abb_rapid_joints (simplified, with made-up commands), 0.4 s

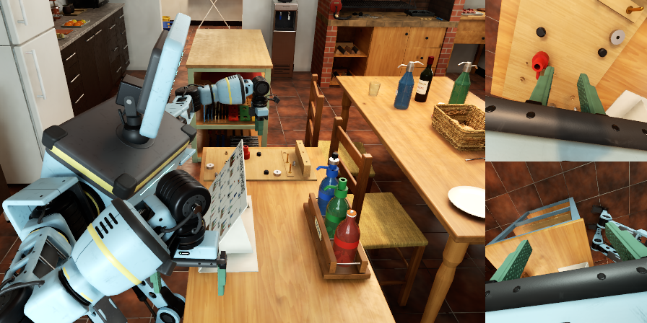R joints 132 57 -73 111 110 -115 -51, 420 -298 360, 0 -1 -100, -94 -34 0, 110. L joints 122 116 -89 84 87 -96 3, 190 753 178, 1 0 -100, 58 -81 1, 36. Torso joints 412. Base. Camera 699 -749 941, -31 80 -50, 93 37 2
T_ROB_R: MoveAbsJ [132.1,57.5,-73.0,110.6,110.0,-115.2,-51.3], v10, fine, tool0;
T_ROB_R: g_MoveTo 110.0;
T_ROB_L: MoveAbsJ [122.4,115.7,-88.6,83.7,86.8,-96.2,3.5], v10, fine, tool0;
T_ROB_L: g_MoveTo 36.3;
Set_torso [412.4];
Set_base [0.0,0.0,0.0];

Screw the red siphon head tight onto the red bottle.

T_ROB_R: MoveAbsJ [132.2,57.4,-72.9,110.5,110.1,-115.3,-51.2], v10, fine, tool0;
T_ROB_L: MoveAbsJ [124.6,116.7,-95.9,68.3,86.3,-89.7,17.8], v300, fine, tool0;
Set_torso [411.2];
Set_base [0.0,0.1,0.0];
